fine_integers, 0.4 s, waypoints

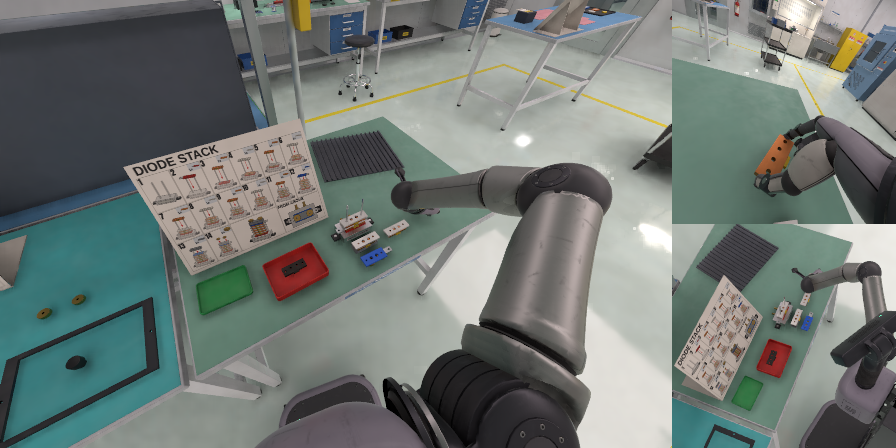R 517 -434 37, 44 -15 -88, -32 -95 0, 40, tips 15 6 104, 12 79 106, 6 38 53, -9 36 47. Base. Head -18 52. Camera 122 -26 601, 58 -19 -79, -31 -95 0
51699,-43384,3695,29325,-4793,7286,3983,1506,614,10440,1228,7945,10631,563,3768,5286,-867,3632,4716,0,0,0,-3146,9080

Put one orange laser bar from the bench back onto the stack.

51718,-43722,3749,30601,1081,7582,2526,1408,2211,10342,1368,6367,10769,563,3770,5277,-866,3640,4719,4,-1,-2,-3142,9053
